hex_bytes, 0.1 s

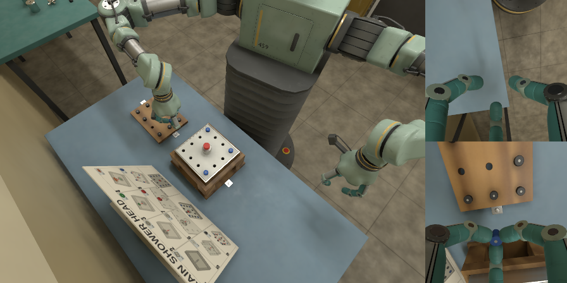R -158 723 476, 0 100 0, 100 0 7, 11, tips 0 -14 131, 12 6 131, -11 6 132. L 353 649 221, 0 100 0, 46 0 89, 39, tips 0 27 146, 24 -14 147, -24 -14 147. Base. Camera 818, -1 88 48, 100 1 0

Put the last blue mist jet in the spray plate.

6C884479B80E7ED78EFFF800800800800800800800800800800800800800800800B82800800800800800800800800800800800800
